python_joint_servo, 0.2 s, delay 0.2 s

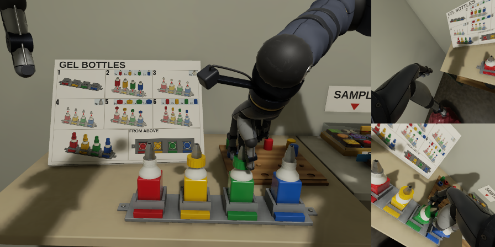R joints 106 29 -109 125 71 -101 140, 449 -131 119, 1 0 -100, 70 -71 0, 28, tips 4 25 123, 27 65 125, 6 70 126, -10 43 56, -22 42 51. L joints 100 53 -67 111 76 -97 53, 524 227 323, 0 0 -100, -100 0 0, 96, tips 15 12 123, 21 -106 124, 4 -106 125, -13 -107 122, -28 -104 102. Torso joints 587. Base. Camera 201 323 351, 62 -72 -31, -75 -66 2
right.servo_j([1.851, 0.498, -1.906, 2.182, 1.237, -1.765, 2.450])
right.gripper.move(0.028)
right.move_thumb(0.004, 0.025, 0.123)
right.move_index(0.027, 0.065, 0.125)
right.move_middle(0.006, 0.070, 0.126)
right.move_ring(-0.010, 0.043, 0.056)
right.move_little(-0.022, 0.042, 0.051)
left.servo_j([1.749, 0.925, -1.161, 1.929, 1.322, -1.690, 0.932])
left.gripper.move(0.096)
left.move_thumb(0.015, 0.012, 0.123)
left.move_index(0.021, -0.106, 0.124)
left.move_middle(0.004, -0.106, 0.125)
left.move_ring(-0.013, -0.107, 0.122)
left.move_little(-0.028, -0.104, 0.102)
torso.move(0.587)
base.move(0.000, 0.000, 0.000)

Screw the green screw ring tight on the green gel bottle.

right.servo_j([1.849, 0.498, -1.904, 2.178, 1.251, -1.771, 2.454])
right.gripper.move(0.047)
right.move_thumb(0.011, 0.015, 0.124)
right.move_index(0.026, 0.078, 0.125)
right.move_middle(0.006, 0.079, 0.126)
right.move_ring(-0.010, 0.039, 0.060)
right.move_little(-0.021, 0.039, 0.054)
